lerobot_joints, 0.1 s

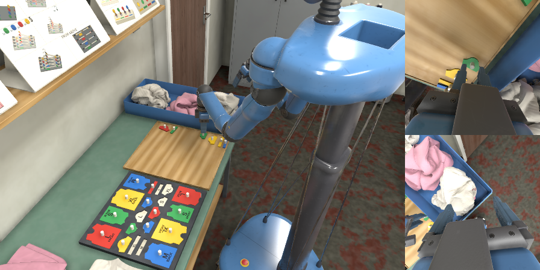R joints 12 10 125 0 -110 0, 517 -308 227, 41 -9 -91, -21 -98 0, 94. L joints -27 26 72 0 -99 70, 537 -14 58, 0 0 -100, 68 -73 0, 28. Torso joints 717. Base. Camera -355 1058 1105, 51 -60 -62, -75 -66 2
{"right_j1.pos": 12.0, "right_j2.pos": 10.4, "right_j3.pos": 124.7, "right_j4.pos": 0.1, "right_j5.pos": -110.1, "right_j6.pos": 0.0, "right_grip.pos": 100, "left_j1.pos": -26.6, "left_j2.pos": 26.0, "left_j3.pos": 72.4, "left_j4.pos": 0.1, "left_j5.pos": -98.7, "left_j6.pos": 69.8, "left_grip.pos": 30, "t1.pos": 716.9, "forward.pos": 0.0, "left.pos": 0.0, "turn_left.pos": 0.0}

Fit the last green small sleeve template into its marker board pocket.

{"right_j1.pos": 12.0, "right_j2.pos": 10.4, "right_j3.pos": 124.7, "right_j4.pos": 0.1, "right_j5.pos": -110.1, "right_j6.pos": 0.0, "right_grip.pos": 100, "left_j1.pos": -26.6, "left_j2.pos": 26.0, "left_j3.pos": 72.0, "left_j4.pos": 0.1, "left_j5.pos": -98.2, "left_j6.pos": 69.8, "left_grip.pos": 30, "t1.pos": 716.8, "forward.pos": 0.1, "left.pos": 0.0, "turn_left.pos": 0.0}
